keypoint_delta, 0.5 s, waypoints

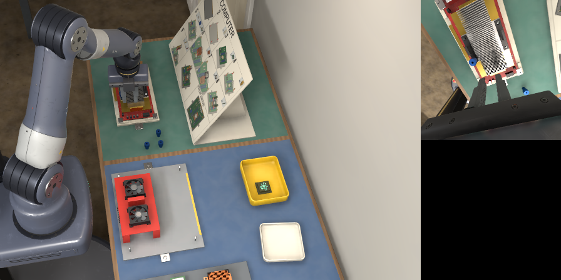R -158 1373 1166, 0 100 0, 99 0 11, 22. Base. Camera 2269, 5 80 60, 100 -6 0

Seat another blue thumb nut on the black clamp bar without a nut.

R594512389501500495500500504 B500500500
